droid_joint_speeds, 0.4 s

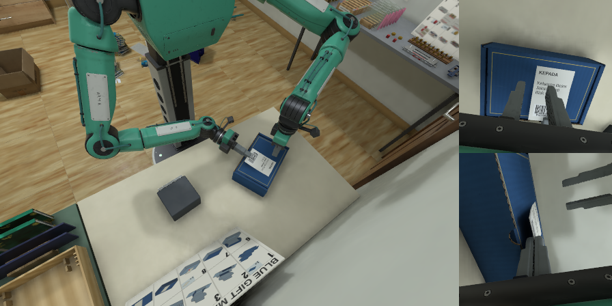R joints 21 28 -80 105 -57 -53 3, 493 8 889, 91 38 -18, 17 6 98, 0. L joints 74 30 -96 100 70 -74 95, 564 87 947, 8 -5 -100, 37 -93 8, 30. Torso joints 773. Base. Camera 749 -364 1613, -36 37 -86, 61 79 9

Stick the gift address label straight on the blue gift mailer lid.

[0.00, 0.00, 0.00, 0.00, 0.00, 0.00, 0.00, 1.00, -0.05, -0.35, -0.09, -0.41, 0.00, -0.04, -0.01, 0.73, -0.001, 0.000, 0.000, 0.000]
